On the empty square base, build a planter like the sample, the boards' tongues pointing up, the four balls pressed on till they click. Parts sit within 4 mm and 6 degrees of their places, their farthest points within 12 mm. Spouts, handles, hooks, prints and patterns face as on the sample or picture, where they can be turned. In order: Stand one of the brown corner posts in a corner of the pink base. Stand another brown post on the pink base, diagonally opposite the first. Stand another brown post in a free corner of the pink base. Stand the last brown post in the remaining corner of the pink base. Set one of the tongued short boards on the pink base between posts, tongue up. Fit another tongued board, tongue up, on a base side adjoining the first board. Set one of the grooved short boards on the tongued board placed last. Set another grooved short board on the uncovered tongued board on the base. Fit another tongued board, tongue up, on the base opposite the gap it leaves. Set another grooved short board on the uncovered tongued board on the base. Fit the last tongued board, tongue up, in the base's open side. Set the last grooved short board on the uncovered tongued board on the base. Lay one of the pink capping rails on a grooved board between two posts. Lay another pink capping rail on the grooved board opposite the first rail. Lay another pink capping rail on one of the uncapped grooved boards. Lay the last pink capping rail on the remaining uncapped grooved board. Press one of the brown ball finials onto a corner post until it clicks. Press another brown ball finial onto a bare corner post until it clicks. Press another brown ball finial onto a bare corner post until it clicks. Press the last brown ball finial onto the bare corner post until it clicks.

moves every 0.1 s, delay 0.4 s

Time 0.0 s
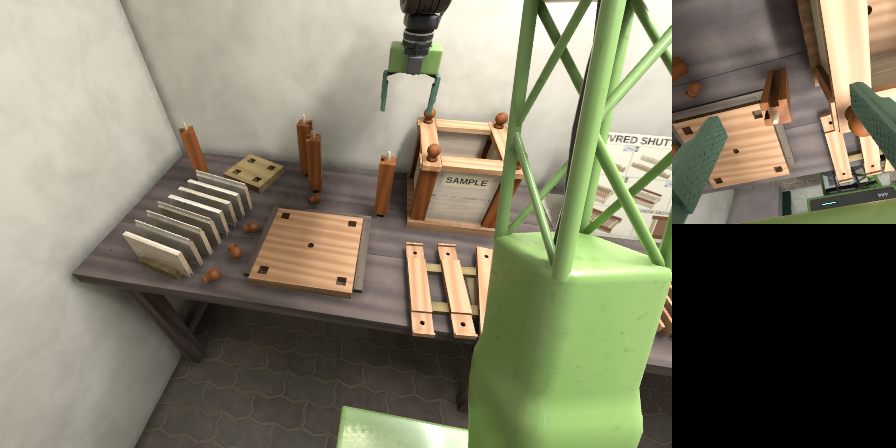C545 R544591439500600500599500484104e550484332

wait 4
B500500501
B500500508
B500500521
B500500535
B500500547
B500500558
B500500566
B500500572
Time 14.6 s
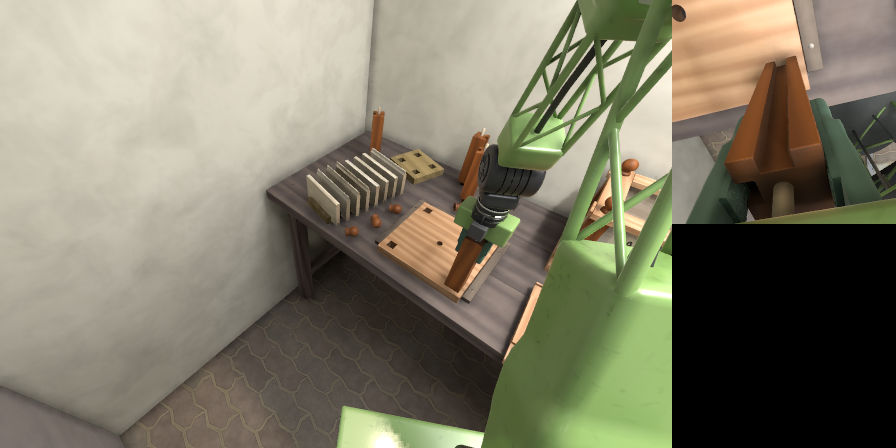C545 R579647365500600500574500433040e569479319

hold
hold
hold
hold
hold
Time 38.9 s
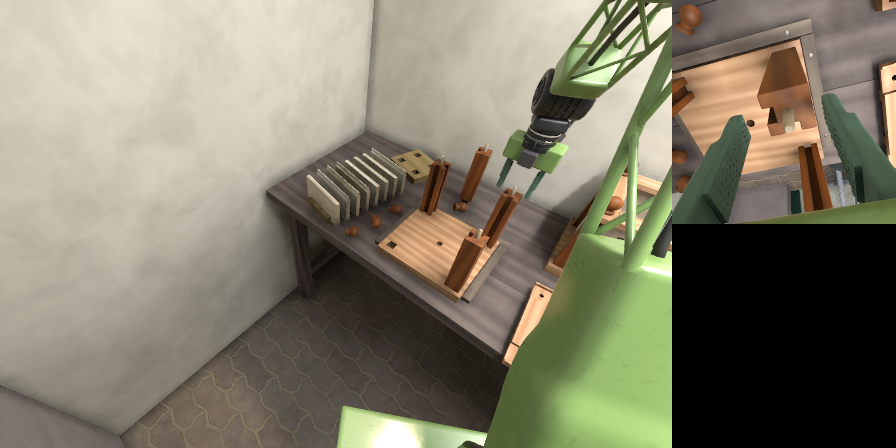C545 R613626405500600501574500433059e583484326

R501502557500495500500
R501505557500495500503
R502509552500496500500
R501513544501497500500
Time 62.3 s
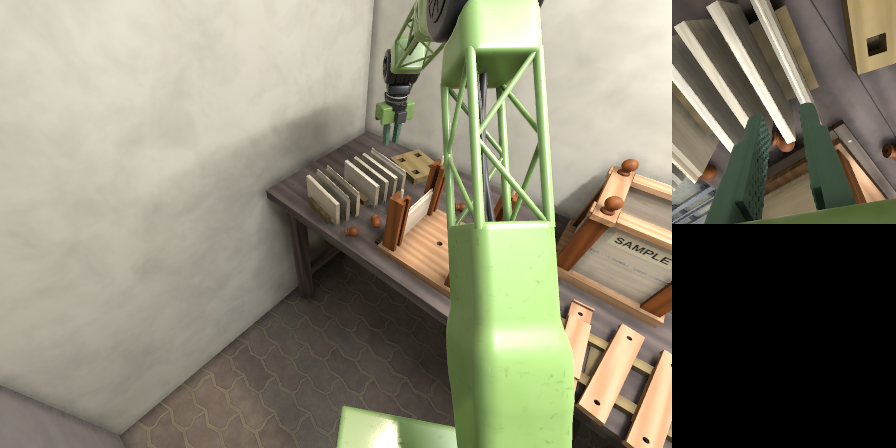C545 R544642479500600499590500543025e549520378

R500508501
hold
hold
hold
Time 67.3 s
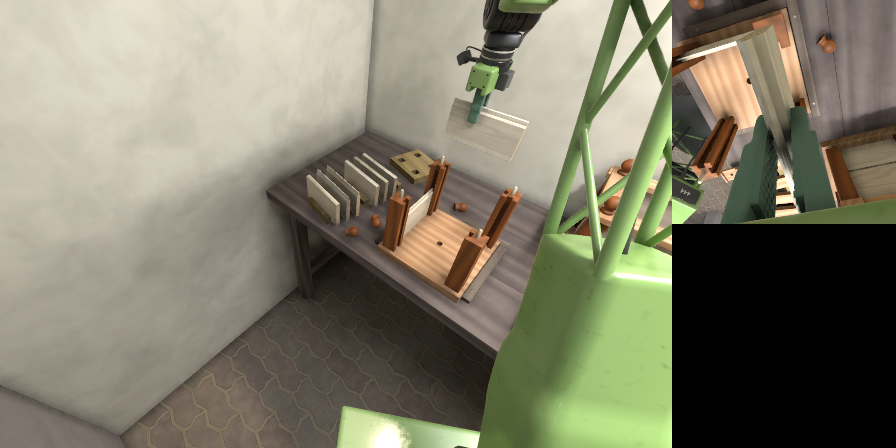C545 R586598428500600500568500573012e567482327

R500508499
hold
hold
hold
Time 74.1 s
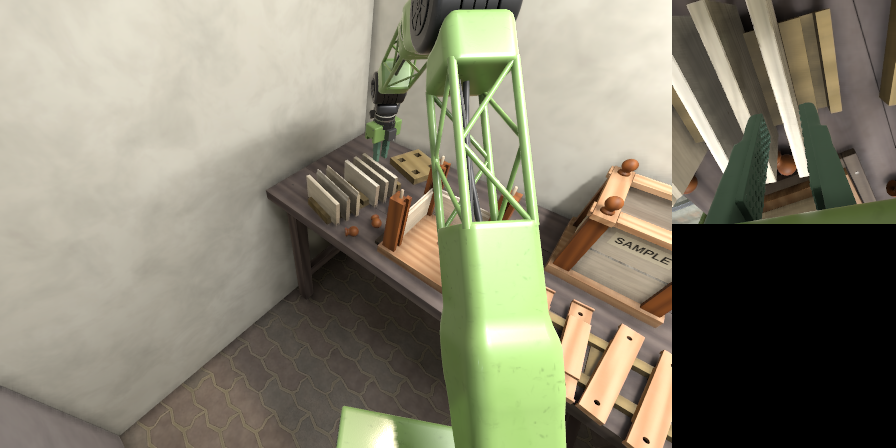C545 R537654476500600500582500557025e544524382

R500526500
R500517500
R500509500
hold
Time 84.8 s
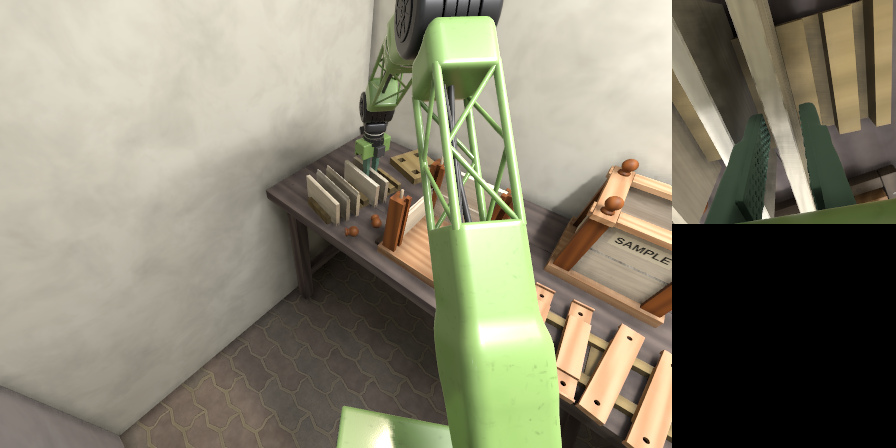C545 R529667470500600500582500557025e539527383

R500500500
hold
hold
hold
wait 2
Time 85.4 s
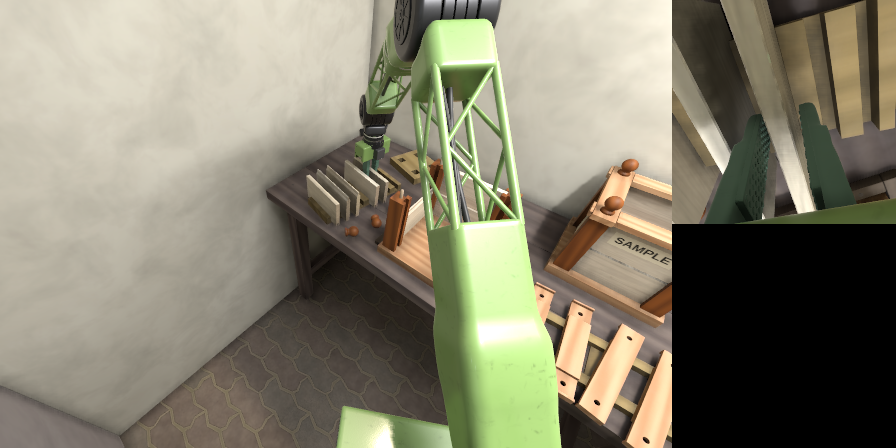C545 R529668470500600500582500557025e539528384

hold
hold
hold
R500494500
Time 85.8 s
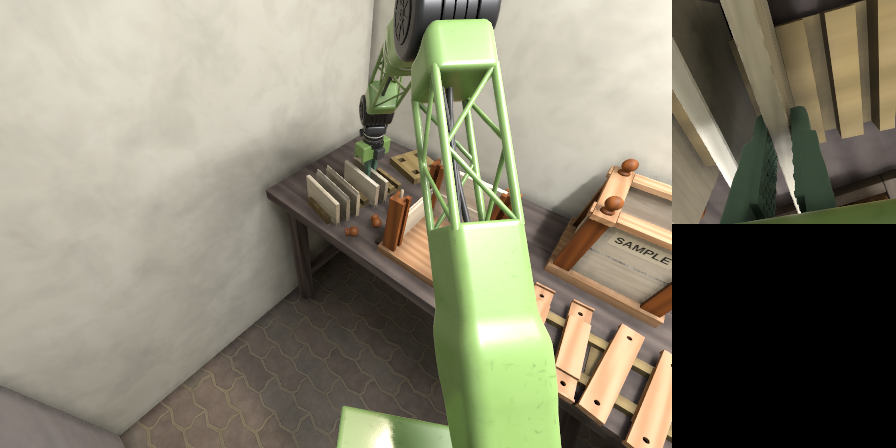C545 R529668470500600500582500557012e539528384

R500486500
R500472499
R500462500
R500454500
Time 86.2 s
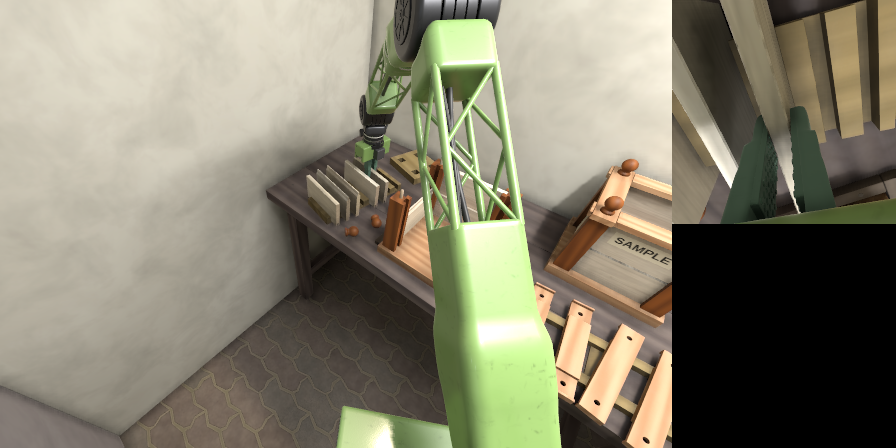C545 R529668470500600500582500557012e539528384

R500453500
R501458497500502500500
R503466495500504500500
R507470488500509500500
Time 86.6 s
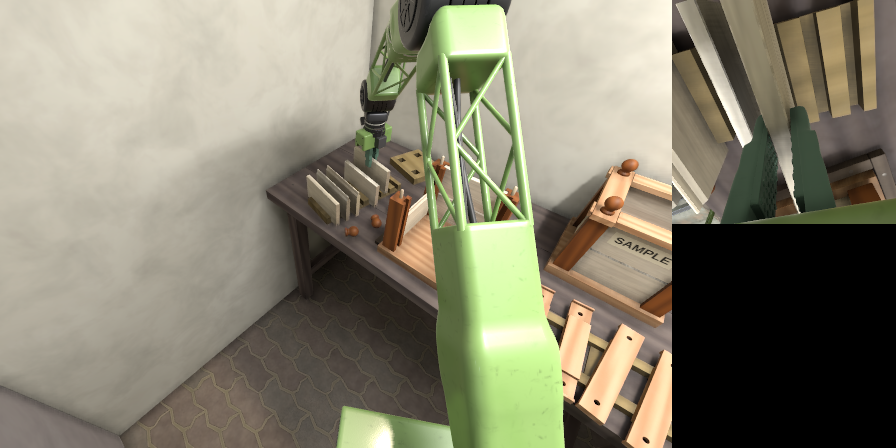C545 R529655470500600500582500557012e539523380

R511470480500515500500
R514471475500518500500
R514474475499518500500
R514475475499518500500
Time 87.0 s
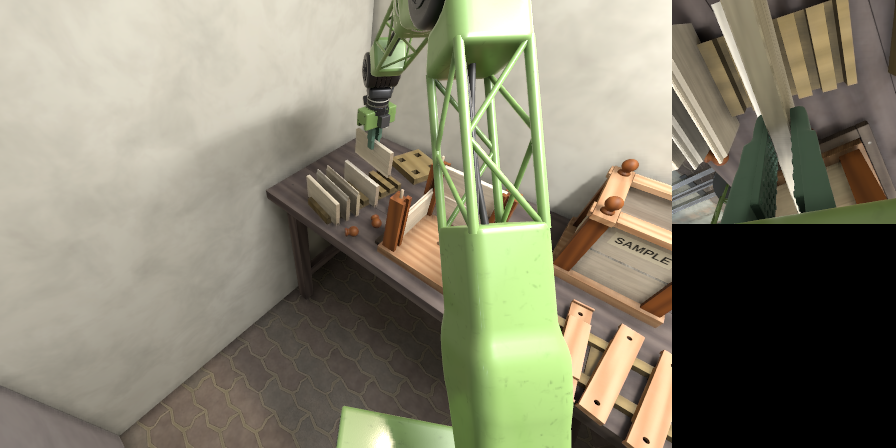C545 R530638468500600501585500553012e541514372

R514476475500518500500
R514477475500518500500
R513478475500518500500
R513478475500518500500
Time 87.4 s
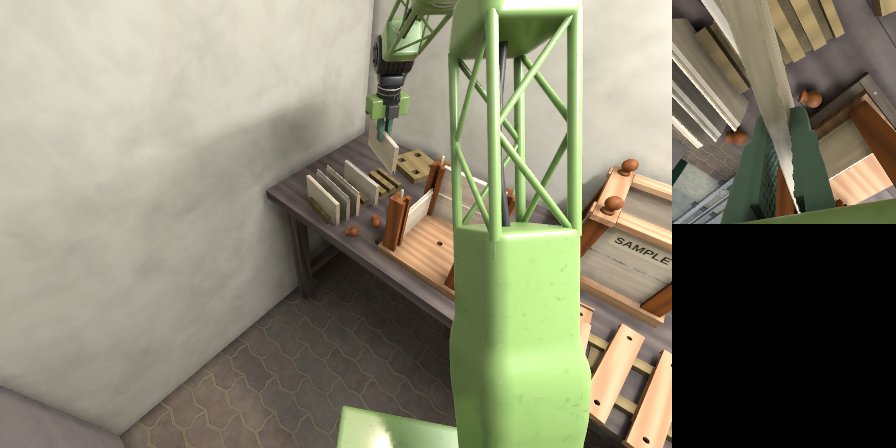C545 R536626458500600500596500529012e544504361

R514478475500518500500
R514480476499518500500
R513481475499518500500
R513482475500518500500
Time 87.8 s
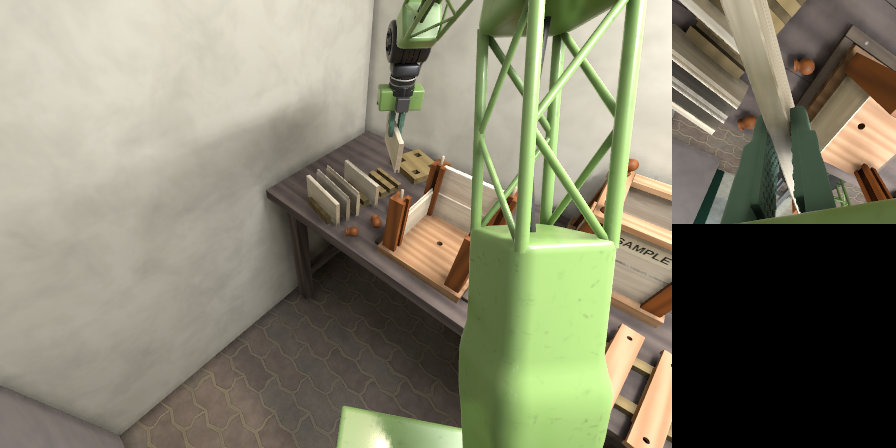C545 R542616447500600501600500502012e547495349

R514484474500518500500
R514487475500519500500
R514491475499519500500
R514496475499518500500
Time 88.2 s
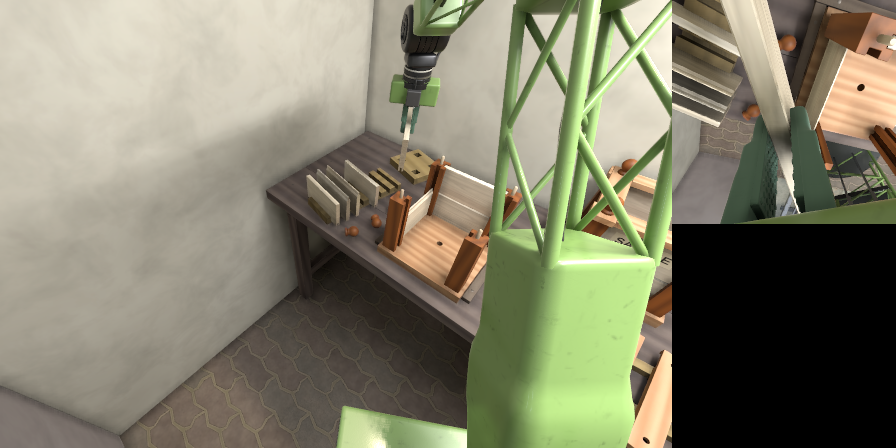C545 R547608437500600501597500475012e551487338

R513504477500517500500
R511516480500514500500
R508525485500511500500
R504525493
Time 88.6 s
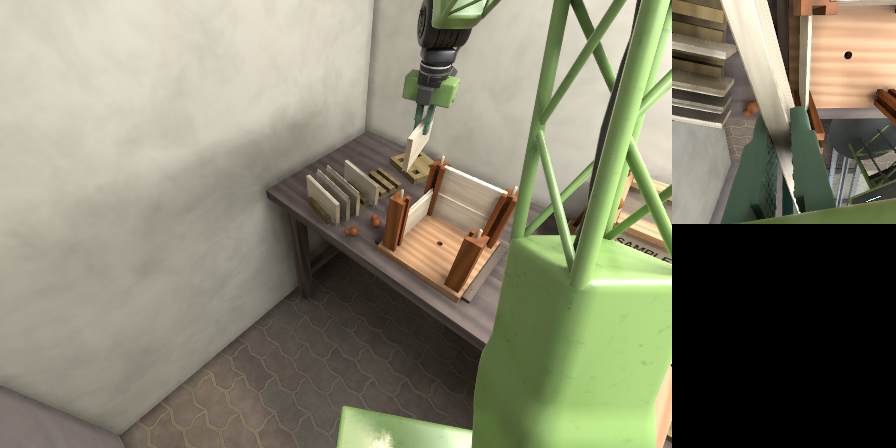C545 R554603426500600500586500449012e554482327

R501516497500502500500
R500508499
hold
hold
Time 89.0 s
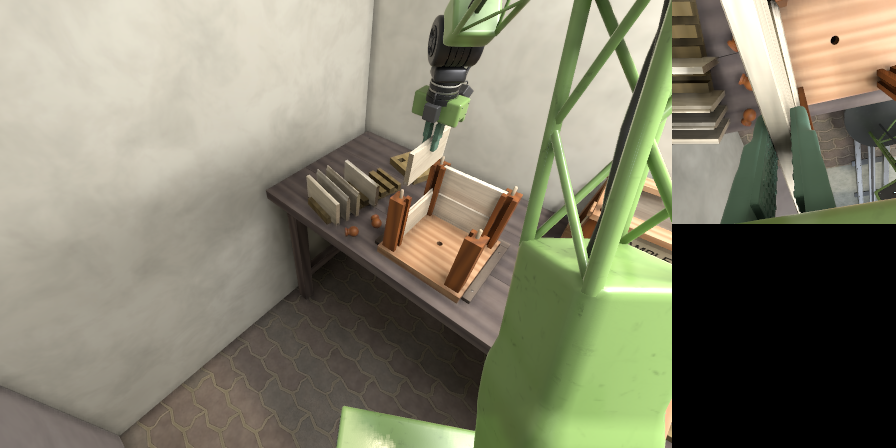C545 R558611418500600501574500433012e556480323

hold
R501504501
R501509500
R500512500
R500513500
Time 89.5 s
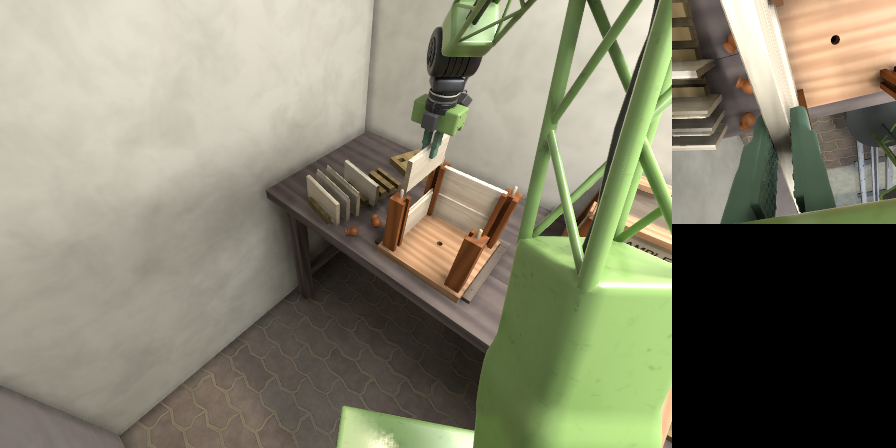C545 R558614418500600501574500433012e556481325

R500522500
R500532500
R500537501
R500536500
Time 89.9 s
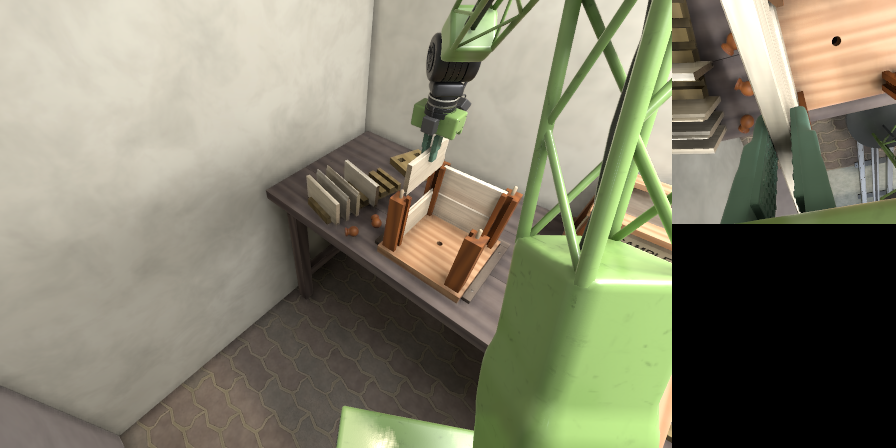C545 R558617418500600501574500433012e556482327

R500528500
R500519500
R500513500
R500510500
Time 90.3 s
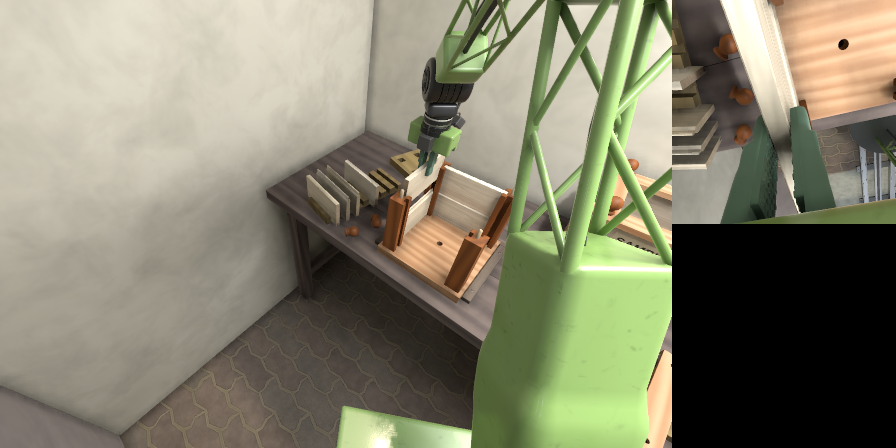C545 R558630418500600500574500433012e556486335

R500505500
hold
hold
R500503500500500500519
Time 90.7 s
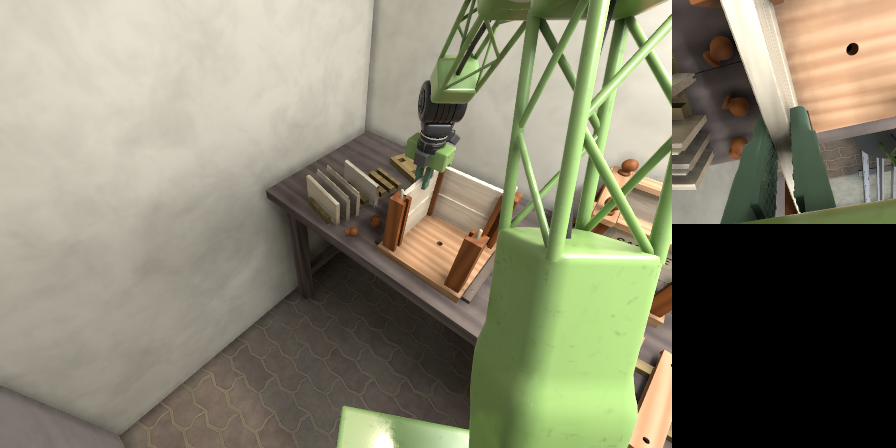C545 R558639418500600501574500433012e556489341

hold
hold
hold
hold
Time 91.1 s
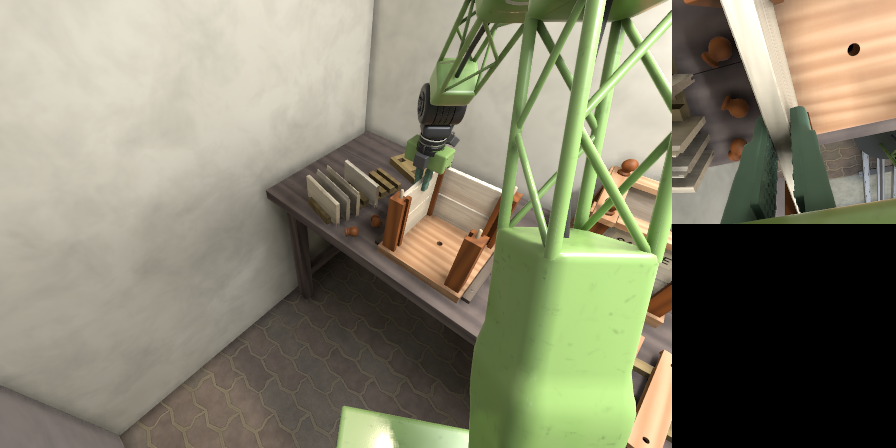C545 R558640418500600501574500433012e556490342

hold
hold
hold
R500493500
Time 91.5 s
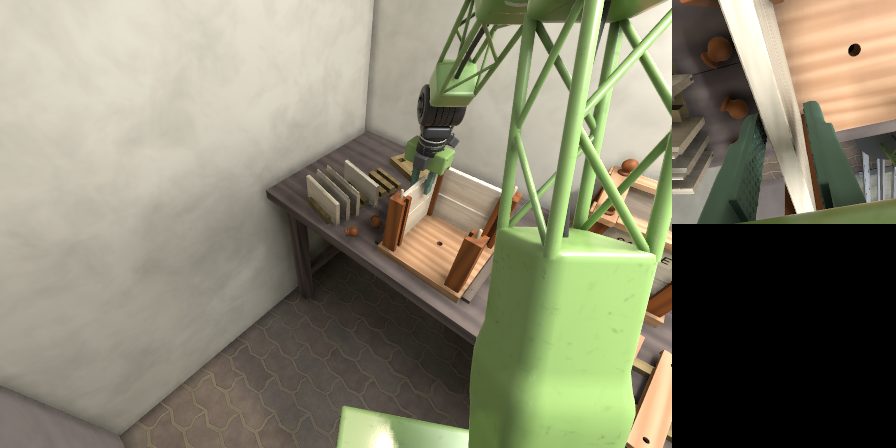C545 R558641418500600501574500433031e556490342

R500485500
R500473499
R500466500
R500469500
R500480500
R500491500
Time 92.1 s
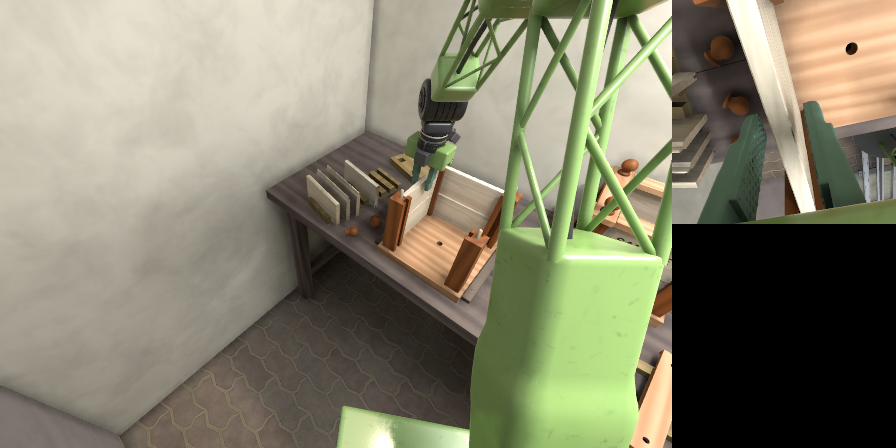C545 R558637418500600501574500433031e556489340

hold
hold
hold
hold
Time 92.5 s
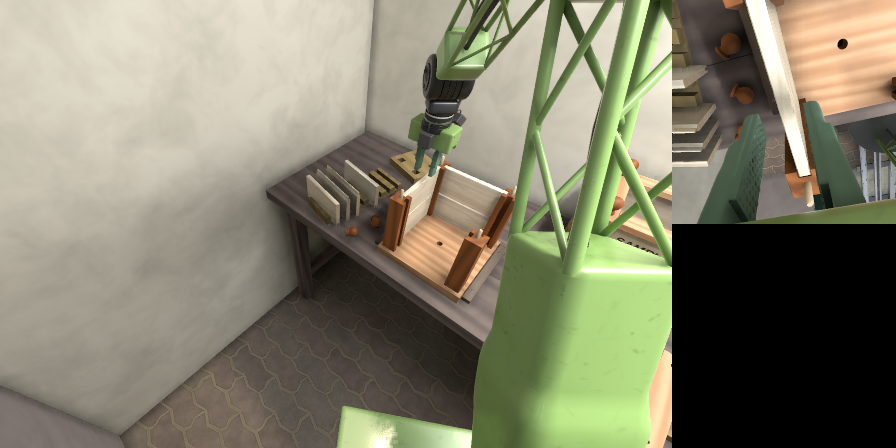C545 R558625418500600501574500433031e556484332

B500500505
B500500519
B500500536
B500500546
B500500544
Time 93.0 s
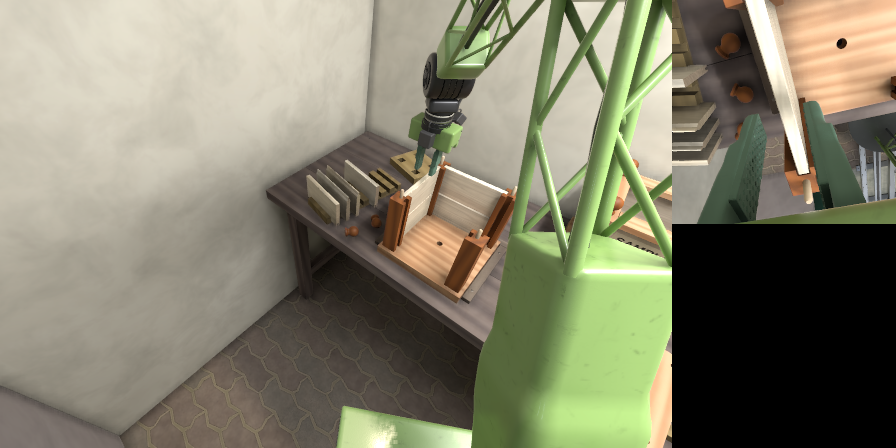C545 R558625418500600501574500433031e556484332

B500500530
hold
hold
hold
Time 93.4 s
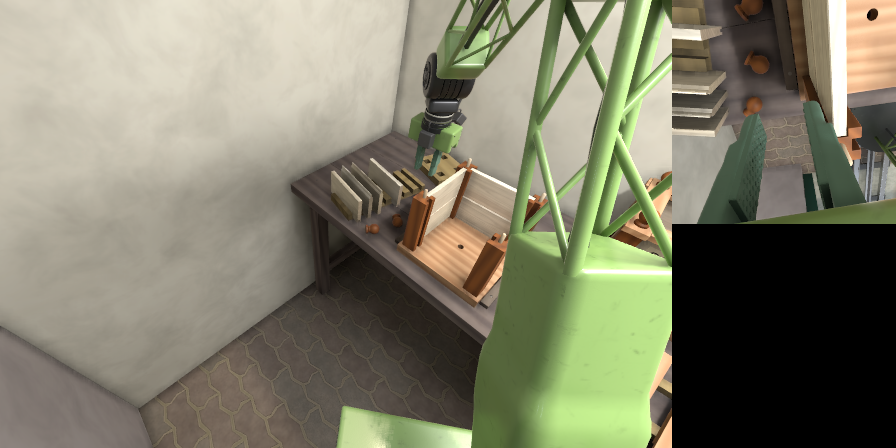C545 R558625418500600501574500433031e558484332

hold
hold
R497503504500497500500
R493506508500493500500
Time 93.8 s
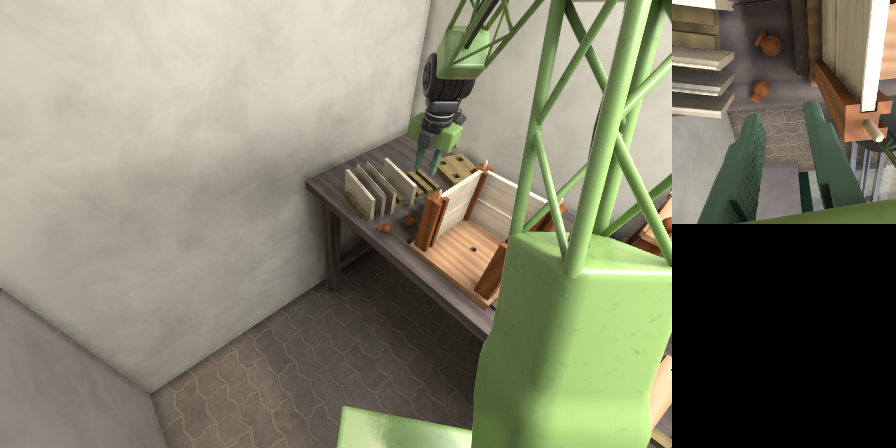C545 R558625418500600501574500433031e556484332

R489510514500489500500
R485513519500485500500
R482515522500482500500
R482516522500482500497
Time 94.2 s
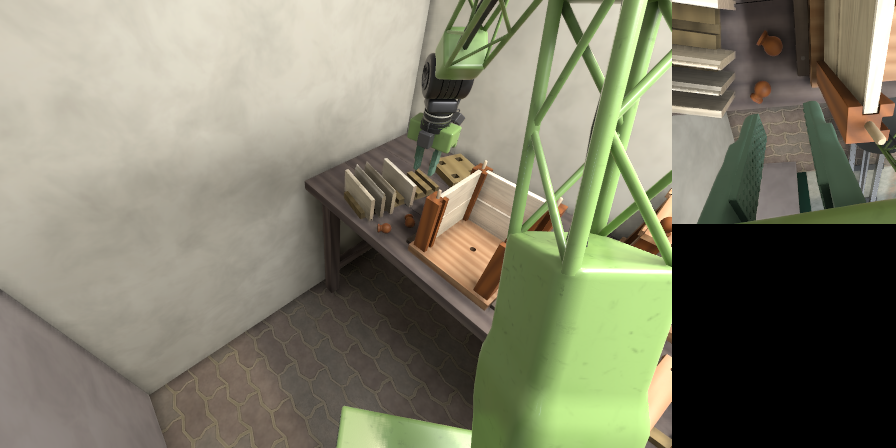C545 R557626419500600501576500435031e556484332

R483515522500482500500
R482516523500481500500
R482515523500481500500
R482515522500482500500
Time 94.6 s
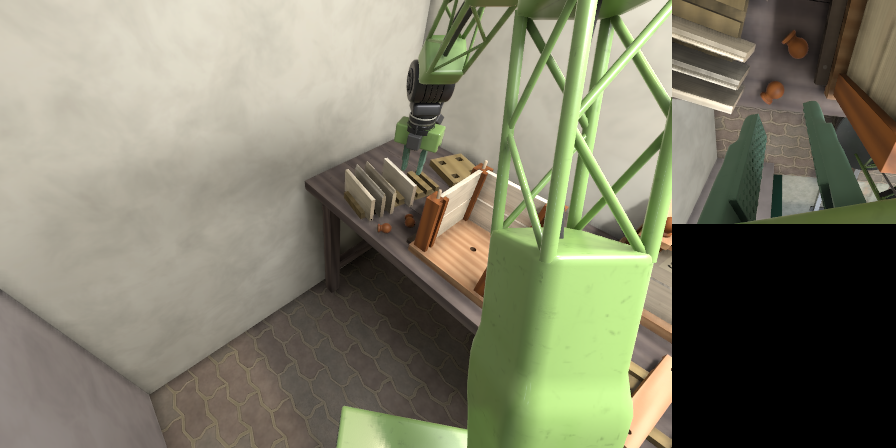C545 R551632427500600500589500454031e553489340

R482516522501482500500
R482516522501482500500
R482515522500482500500
R482516523500482500497
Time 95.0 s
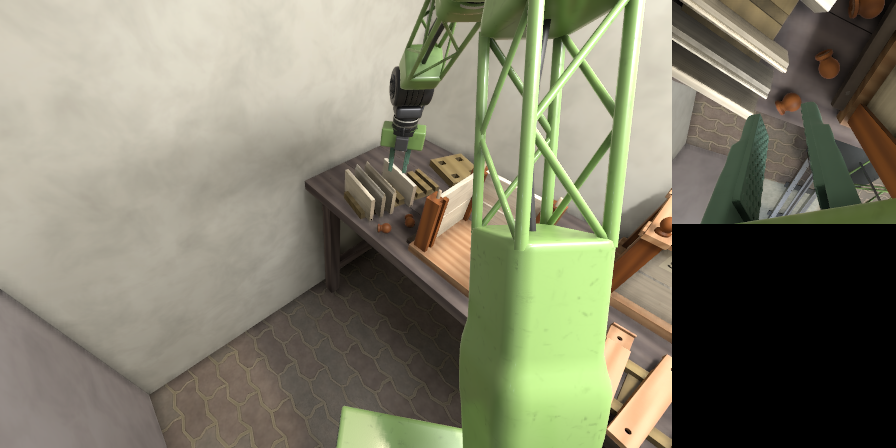C545 R543638437500600500598500481028e549496351

R482516523500482500500
R483515522500482501500
R483515521500482501500
R484514520500483500500
